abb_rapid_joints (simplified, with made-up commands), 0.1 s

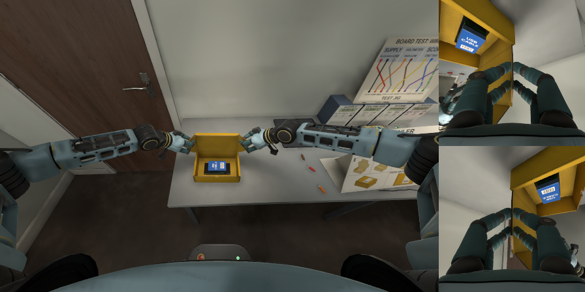R joints 85 49 -111 97 89 -26 -101, 555 -116 929, 39 53 -76, -83 56 -4, 0, tips 19 -6 130, 19 7 130, -19 8 131, -19 -5 131. L joints 75 55 -99 104 66 -31 -78, 548 136 930, 47 -46 -75, 72 70 3, 0, tips 18 7 130, 19 -6 130, -19 -6 131, -19 6 131. Torso joints 760. Base. Head 0 52. Camera 129 0 1453, 61 0 -79, 0 -100 0
T_ROB_R: MoveAbsJ [85.4,49.2,-110.9,97.3,88.7,-25.7,-100.7], v10, fine, tool0;
T_ROB_R: g_MoveTo 0.0;
T_ROB_R: Set_thumb [18.5,-5.6,129.9];
T_ROB_R: Set_index [18.6,7.2,130.2];
T_ROB_R: Set_middle [-18.6,7.7,130.6];
T_ROB_R: Set_ring [-18.6,-5.0,130.5];
T_ROB_L: MoveAbsJ [74.9,55.3,-98.7,104.2,65.9,-31.1,-78.0], v10, fine, tool0;
T_ROB_L: g_MoveTo 0.0;
T_ROB_L: Set_thumb [18.4,6.7,130.1];
T_ROB_L: Set_index [18.6,-6.0,130.1];
T_ROB_L: Set_middle [-18.6,-6.3,131.2];
T_ROB_L: Set_ring [-18.6,6.3,131.1];
Set_torso [760.0];
Set_base [0.0,0.0,0.0];
Set_head [0.1,51.9];

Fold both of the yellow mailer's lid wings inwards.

T_ROB_R: MoveAbsJ [83.9,49.7,-110.2,104.6,57.0,-28.5,-60.4], v300, fine, tool0;
T_ROB_R: Set_thumb [18.6,11.9,119.8];
T_ROB_R: Set_index [18.6,-20.6,111.9];
T_ROB_R: Set_middle [-18.6,-20.9,111.9];
T_ROB_R: Set_ring [-18.6,23.6,110.7];
T_ROB_L: MoveAbsJ [69.8,54.4,-94.5,109.9,43.2,-39.2,-49.6], v300, fine, tool0;
T_ROB_L: Set_thumb [18.5,-11.6,119.7];
T_ROB_L: Set_index [18.6,20.5,112.4];
T_ROB_L: Set_middle [-18.6,24.2,110.5];
T_ROB_L: Set_ring [-18.6,-24.4,109.9];
Set_head [0.2,51.9];
